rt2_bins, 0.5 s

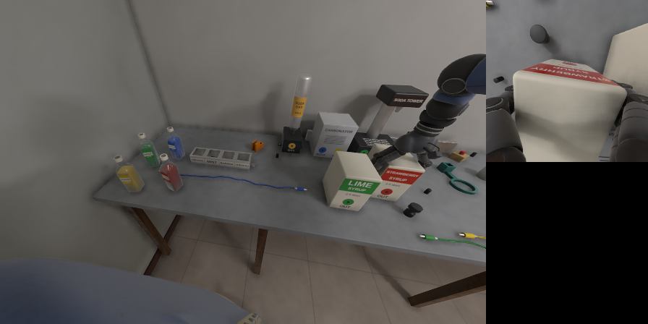R 842 -166 123, 1 -1 -100, -45 89 -1, 132, tips 0 -78 176, 15 79 178, -15 73 178. Base. Head 35 40. Camera 126 45 568, 62 45 -65, 58 -81 -1

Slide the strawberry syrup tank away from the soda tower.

0 128 129 134 128 128 128 51 128 134 129 128 124 129 128 126 128 128 128 128 128 128
